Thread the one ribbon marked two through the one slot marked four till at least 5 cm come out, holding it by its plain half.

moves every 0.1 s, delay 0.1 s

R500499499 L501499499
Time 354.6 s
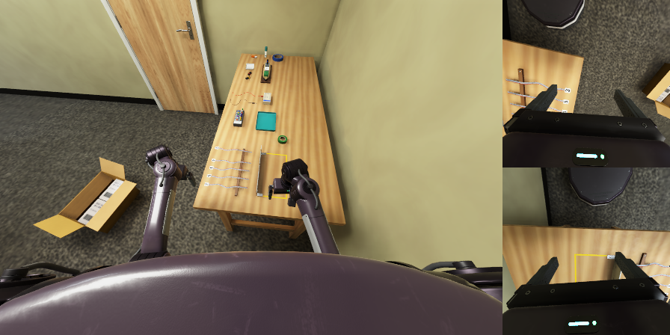C556 R535667323500600500400500498110e555621235 L420667337500600500400500498110e437619250

hold
R501500499e495500502
R501500499e492500502 L500499499
Re492500503
R501498501 L501498500501500500460
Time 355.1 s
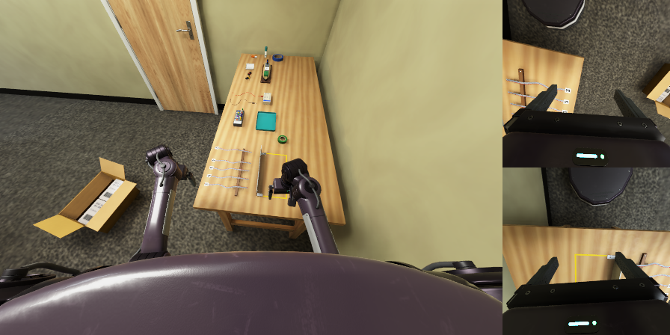C556 R535667323500600500400500498110e553621235 L420667337500600500400500498110e437619250

R505494510502500500500 L505494508502500500460
R510488522504500500500 L509488518503501500470
R515481534507500500500 L514482529505501500500
R518476542508500500500 L518478536507501500500
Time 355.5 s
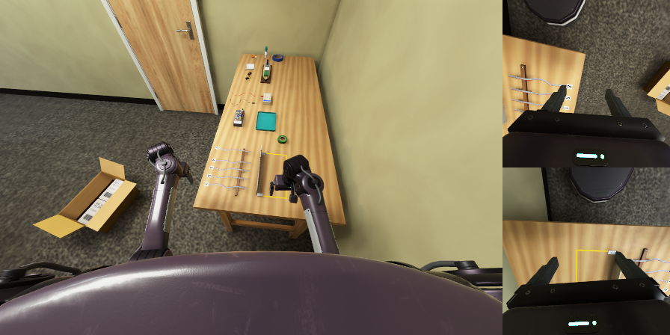C556 R538663330500600504400500498110e553621241 L423664343500600503400500499070e438618256

R519473544508500500500 L520475538508501500500
R519471543509500501500 L520474536508501499500
R518469541509500500500 L520474535508502499500
R518466539509500500500 L521474535508502500500
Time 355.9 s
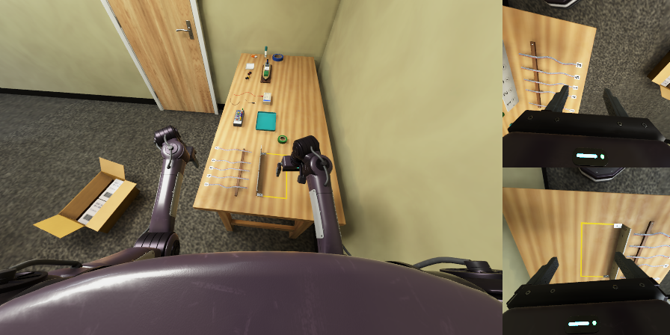C556 R546652349499599517400500498110e553618254 L431653359501599514400501501066e441614265

R518465539509500500500 L522473535508501500500
R517464538509500500500 L523473534508501499500
R517461536509500500500 L524473533508501499500
R517459533509500500500 L524473532508501500500
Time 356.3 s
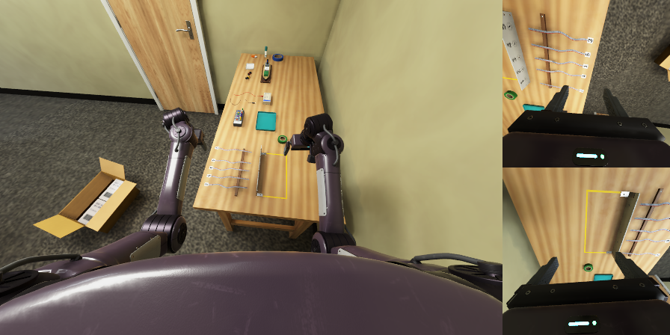C556 R554636366499596529400500498110e554614267 L441642375502597526400501503066e446608275

R516457531509500500500 L524472531508501500500
R515457529509500500500 L524472530508502500500
R514454527509500500500 L525471529508502499500
R513453525509500500500 L526471529508501499500
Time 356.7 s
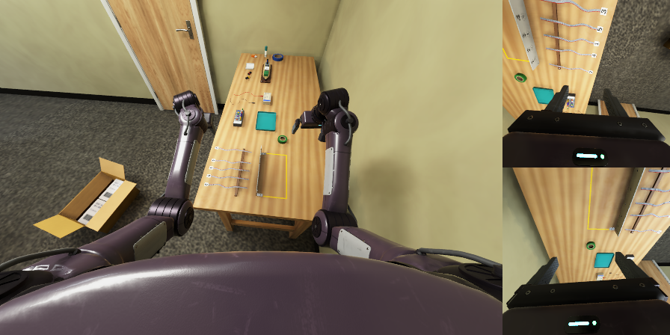C556 R560618380499591541400500498110e555607278 L451630390503593537400501505066e451601284

R513451523509500500500 L527471528509501500500
R513450520509500500500 L527471527509501500500
R512448517509500500500 L528470526508501499500
R511447515509501500500e504475524 L529469525508501499500
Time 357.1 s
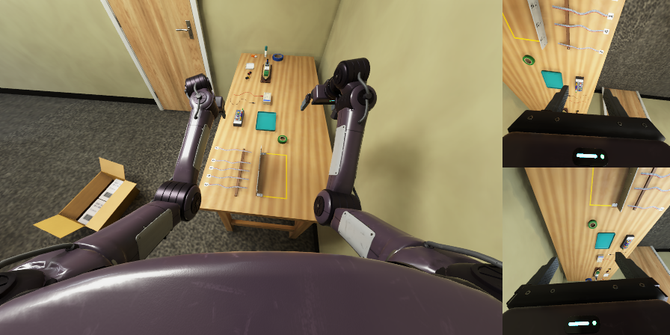C556 R566597391499585553400500498110e555599288 L463618403504588548400501507066e457592291

R509447512509501500500e504472524 L529470524508501500500
R508447510509500500500 L528471523508502500500
R507449508509500500500 L526472520508502499500
R506454505508500500500 L522476515508501499500
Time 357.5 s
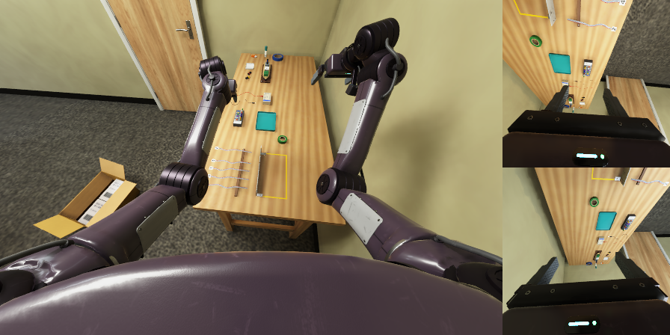C556 R570574396499577564400500498110e556588297 L476606414505582557400500509066e462582296

R504463502507500500500 L518480511507501499500
R502473500505500500500 L512486508505501500500
R500484500503500500500 L506492503
hold
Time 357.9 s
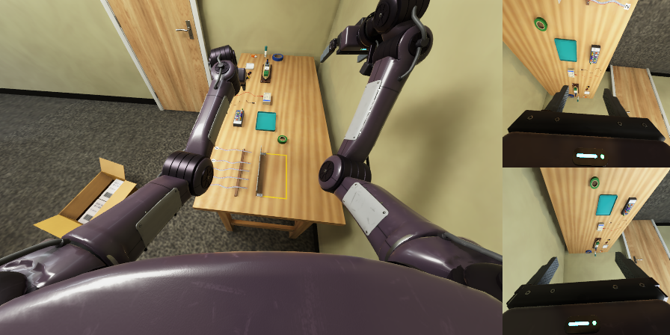C556 R573560398499571570400500498110e556584300 L484599419507577564401500511066e464577298

hold
hold
hold
hold
L499499497
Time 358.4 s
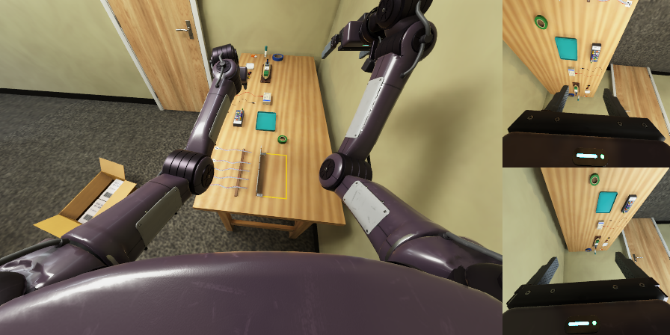C556 R573559398499571571400500498110e556584300 L484598419507577564401500511066e465578298

hold
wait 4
R499499498 L498500498
R499502498e503502501 L498502498e500498503
R499506498e503506501 L498506498e500502503
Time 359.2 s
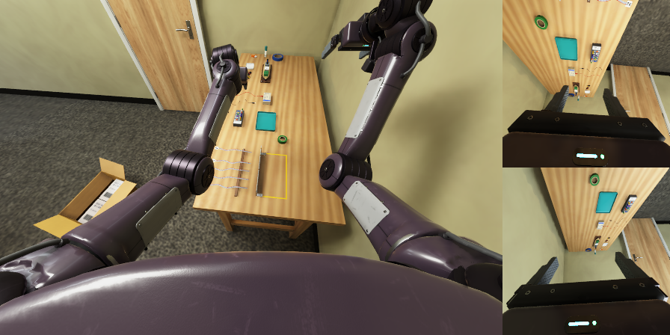C556 R573559398499571571400500498110e556584300 L484599419507577564401500511066e465578298

R498509498e503509501 L499509498e500506503
R498512499e503512501 L499512498e500508502
R498516499e503515501 L498516497e500512502
R499519498e503518501 L498519497e500515502
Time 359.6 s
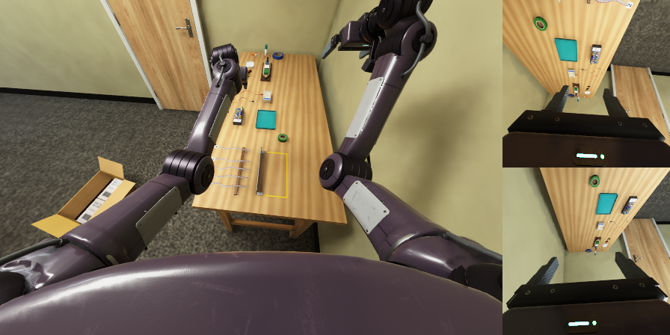C556 R572560398499571571400500498110e556585300 L484598419507577564401500511066e465579298

R499521498e503521500 L498522498e499517502
R499524498e503523499 L499524498e499517502
R499524498e504522499 L498525498e500517502
R499520498e503520501 L498521498e500516502
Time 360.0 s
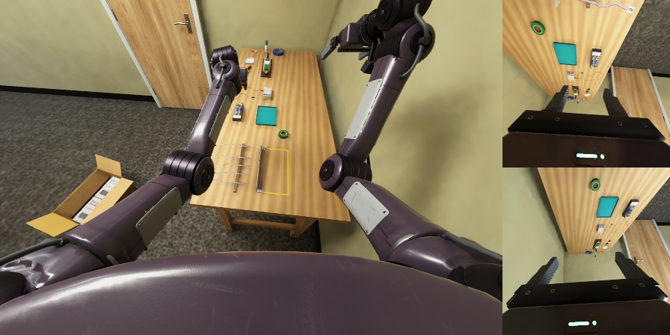C556 R573561398499571571400500498110e556586299 L484600419507577564401500510066e465579298

R499519498e503519501 L499519497e500516502
R498519499e503519501 L499519497e500515502
R498518499e503518501 L498519498e500515503
R499520498e503519501 L498520498e499516503
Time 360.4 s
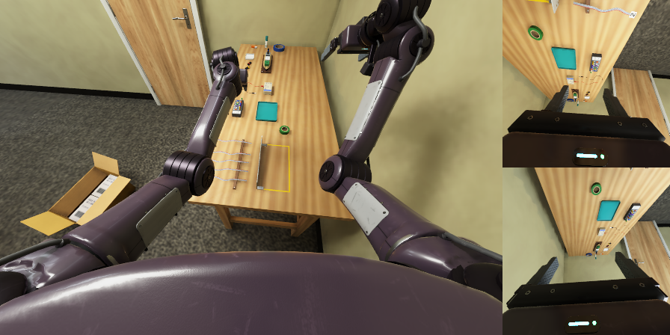C556 R573561398499571571400500498110e556586299 L484600419507577564401500511066e465579298

R499519498e503519501 L498519498e499516503
R498519499e503520501 L499520498e500516503
R498520498e503520501 L499520498e500516503
R499520498e503520501 L499520498e500516502
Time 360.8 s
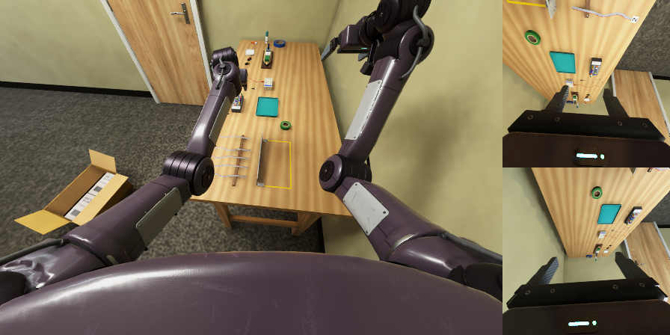C556 R573561398499571571400500498110e556586299 L484600419507577564401500511066e465579298

R499520498e503520500 L498520498e500516502
R499520498e503519500 L498520498e500516502
R499519499e503519501 L499519498e500516502
R498519499e503520501 L499520498e499517502
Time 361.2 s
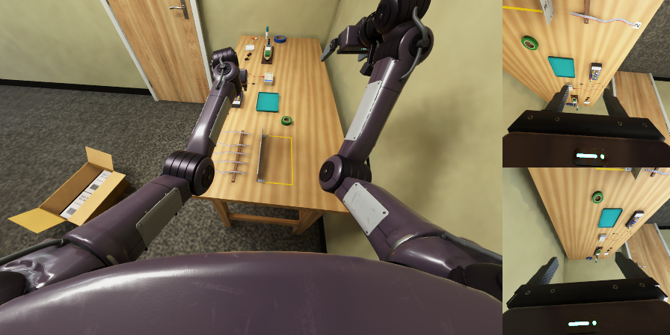C556 R573561398499571571400500498110e556586299 L484600420507577564401500511066e465579298

R498519499e503520501 L499520498e499517502
R499519498e503519501 L498519498e500516502
R499520498e503519501 L498519498e500516502
R499519498e503519501 L499519498e500516502
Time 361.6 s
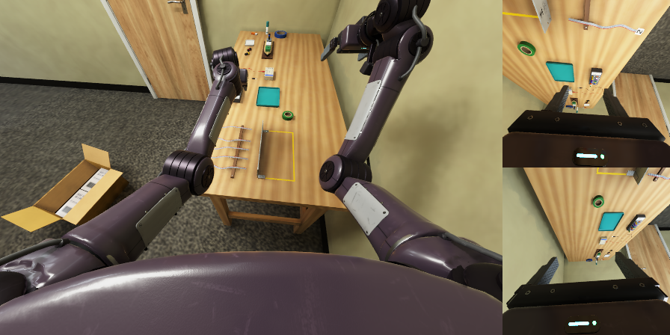C556 R573561398499571571400500498110e556586299 L484600420507577564401500511066e465579298

R499520499e503520500 L499520498e500517502
R499519499e503519501 L499519498e500516502
R499519498e503519501 L499520498e500517502
R499520498e503520501 L498521498e500517502
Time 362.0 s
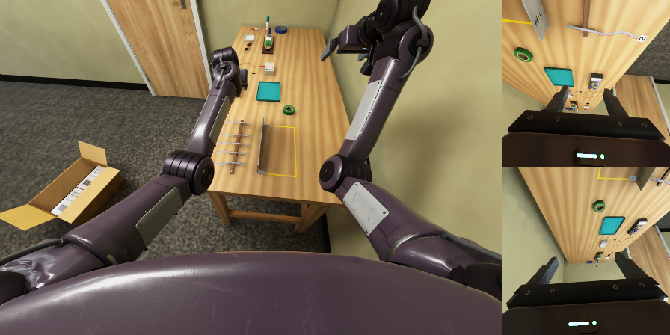C556 R573561399499571571400500498110e556586300 L484600420507577564401500511066e465579298

R498520499e503521500 L498521498e500517502
R498519499e503520500 L499519498e500517502
R499519498e503519501 L499519498e500517502
R499519498e503519501 L499520498e499517502
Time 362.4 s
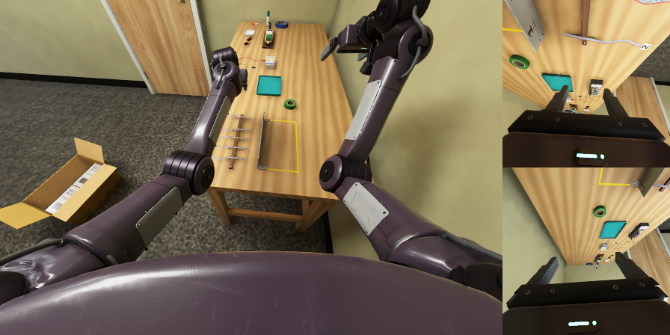C556 R573561399499571571400500498110e556586300 L484600420507577564401500511066e465579298

R499520499e503520500 L499520498e499517502
R499520499e503520500 L498520498e500516502
R499518498e503519501 L498518498e500516502
R499519498e502519501 L499519498e500516502
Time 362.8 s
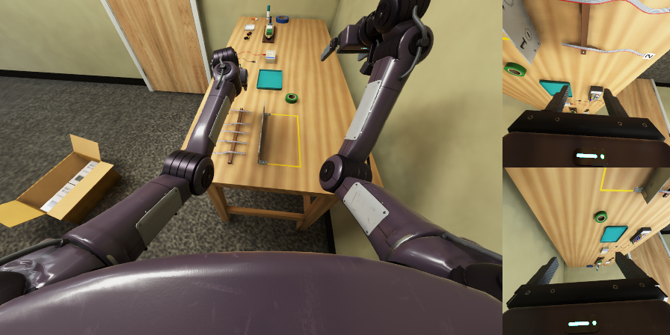C556 R573561399499571571400500498110e556586300 L484600420507577564401500511066e465579298

R499519499e503519501 L499519498e500516502
R499518499e503519501 L499518498e500516502
R499516499e502518502 L499516499e500516503
R499513498e502516503 L499514499e500515503
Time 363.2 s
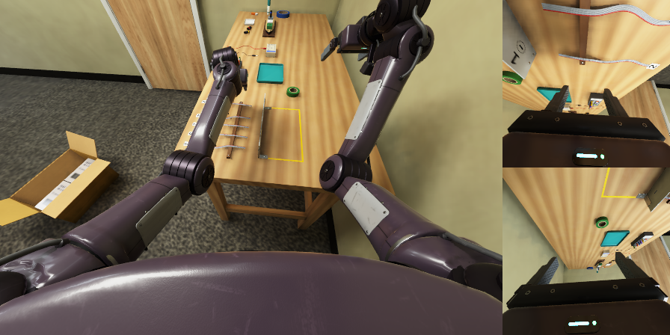C556 R573561399499571571400500498110e556585300 L484600420507577564401500511066e465579298

R499510498e502512502 L499511498e500510502
R499506499e503507500 L499506498e500504502
R498503499e503503500 L499502498
R499501498
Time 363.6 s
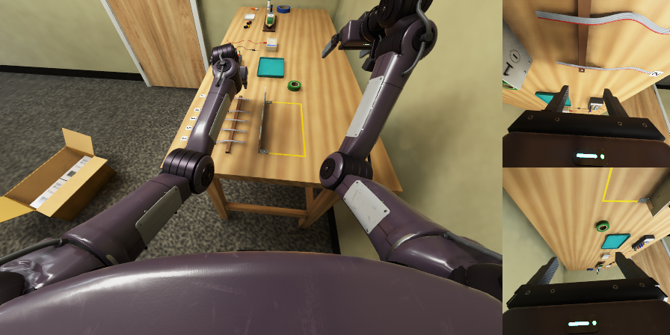C556 R573559399499571571400500498110e556583300 L484598420507577564401500511066e465577298

hold
hold
hold
L499505502500501500500
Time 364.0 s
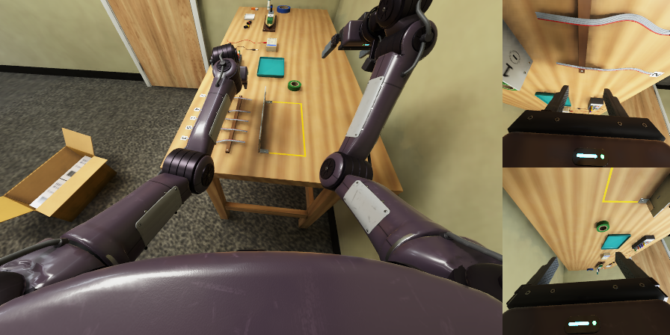C556 R573559399499571571400500498110e556583301 L484598420507577564401500511066e465577299

L499510506500502500500
L499515507500503500500
L499519506500503500500
L499519503500503499500
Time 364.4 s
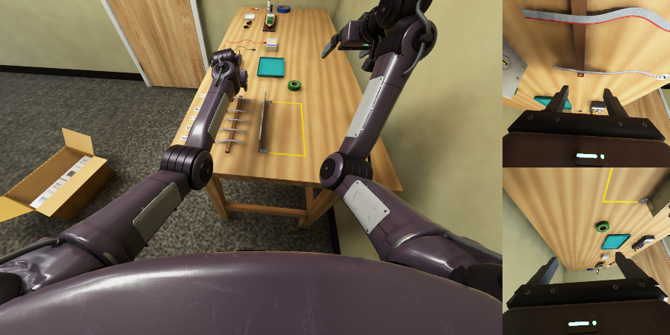C556 R573559399499571571400500498110e556583301 L484605423509577563401500514066e464574300

L499514501501504499500
L499511499501503500500
L500508498500502500500
L500506498
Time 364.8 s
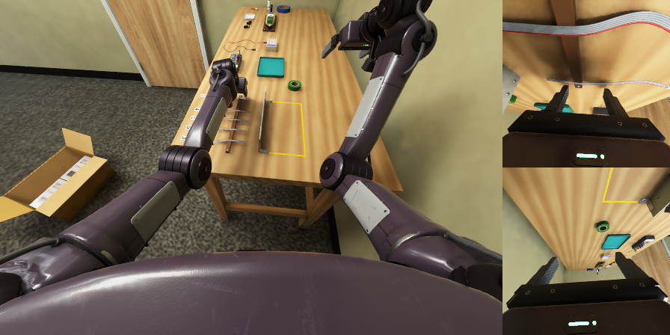C556 R573559399499571571400500498110e556583300 L484611424512577563402500519066e463575300

L499504497
L498501495500498500500
L497500492500495500500
L497500487500492500500
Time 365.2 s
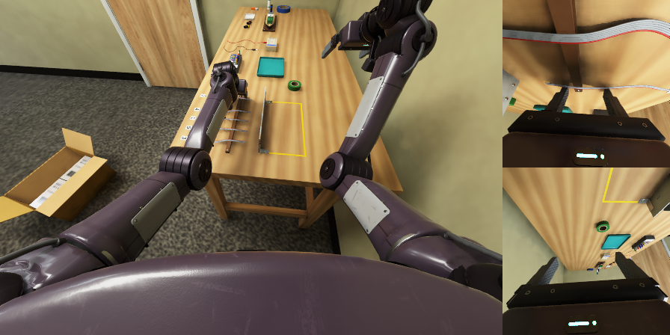C556 R573559399499571571400500498110e556583300 L484612423510577563401500515066e464577299

L497500484500489500500
L497500481500486500500e500514493
L497500480500485500500e498512494
L496500481499485500500e496507496
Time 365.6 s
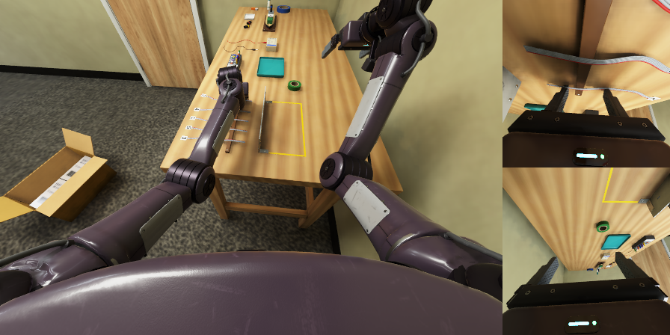C556 R573559399499571571400500498110e556583301 L483612416498576565400500497066e464584295

L497500482499486500500e496504498
L497500484500488500500
L499500487500491500500
L499500490499493500500
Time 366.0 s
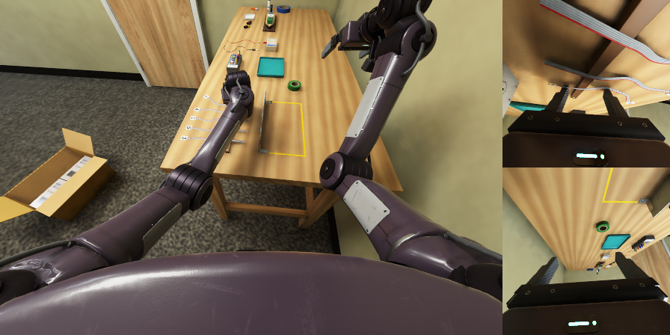C556 R573559399499571571400500498110e556583301 L483612410486576563402500479066e463587293

L499500492499495500500
L499496495
L499491498
L499484503500506500500
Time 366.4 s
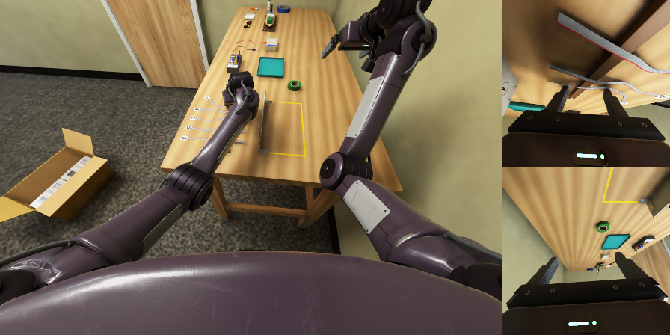C556 R573559399499571571400500498110e556583301 L483610408483577562403500475066e463586294

L499480505500512500500
L499479506500514500500
L499481506500514500500
L499488503500509500500
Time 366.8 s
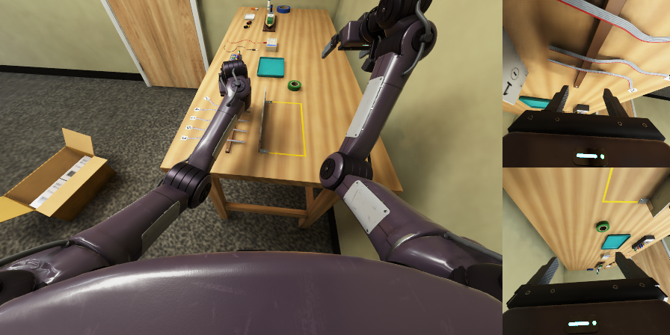C556 R573559399499571571400500498110e556583301 L483602411496577564400499494066e462586295

hold
hold
L499499499501500499500
hold
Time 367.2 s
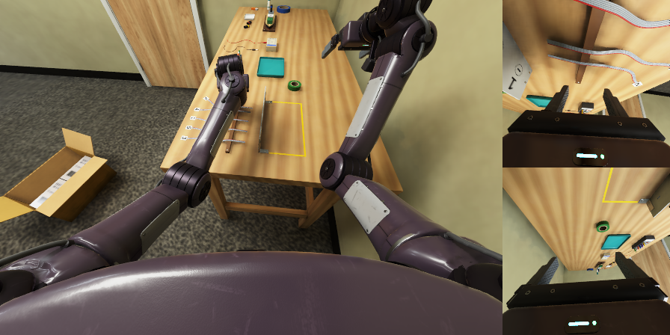C556 R573559399499571571400500498110e556583301 L483601411498577564400500497066e462586294

L499499499500500500500
hold
L499499498
hold
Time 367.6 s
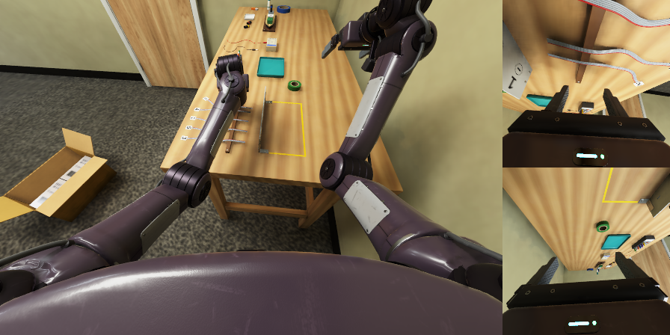C556 R573559399499571571400500498110e556583301 L483601411498577564400500497066e462586294

L499499498500501500460
L500499499500504500460
L502498498500509500460
L504497497500514501500
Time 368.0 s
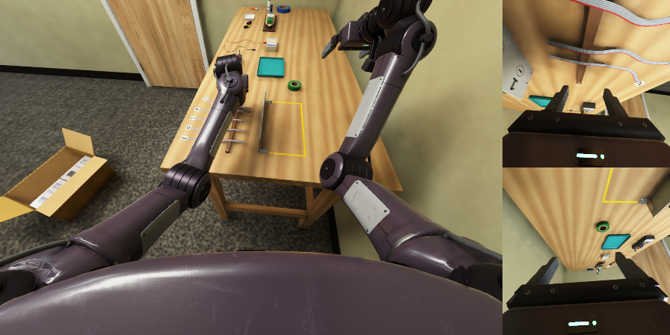C556 R573559399499571571400500498110e556583301 L484601411502577564400500504066e462587294

L505496496500517501500
L506496495500518500464
L506497494499518500500
L505497494499518501500
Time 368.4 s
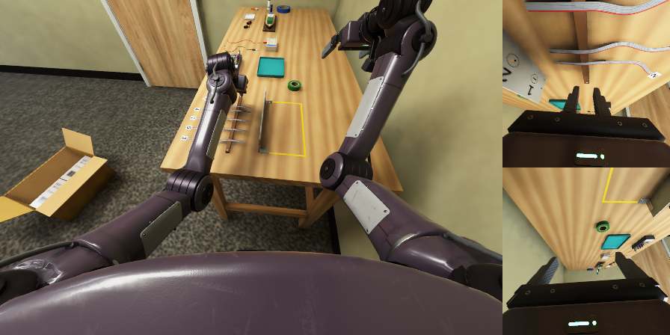C556 R573559399499571571400500498110e556583301 L486600410518578561405499530026e464588292

L504497493500519501500e501497502
L504497492500519501500e499496503
L503497492500518501500e499493505
L504497492500518500500e499490508
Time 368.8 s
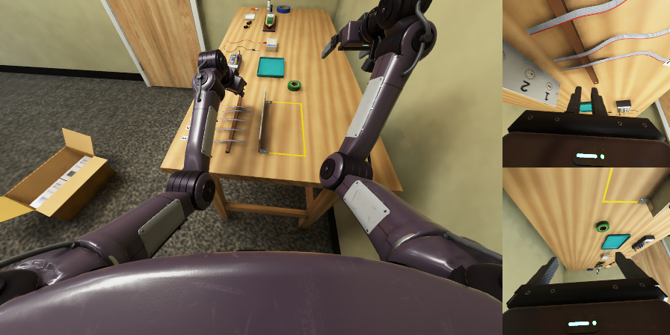C556 R573559399499571571400500498110e556583301 L489599407532578553417497555018e464588293

L503498492499518500500e498487510
L503498492499519501500
L503497491500519501500
L503497490500519501500
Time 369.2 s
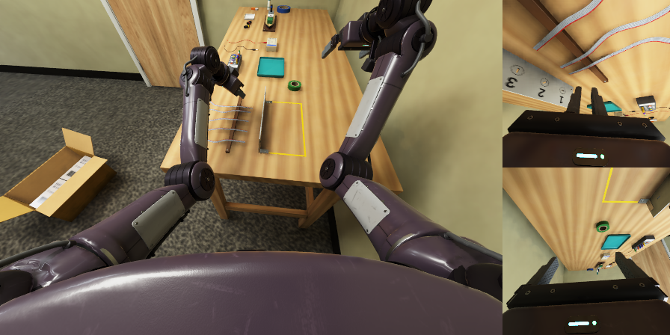C556 R573559399499571571400500498110e556583300 L490599404545579542436496576018e465582296

L503497491499518501500
L502498492499518501500
L501499492499518501500
L500499493500518501500
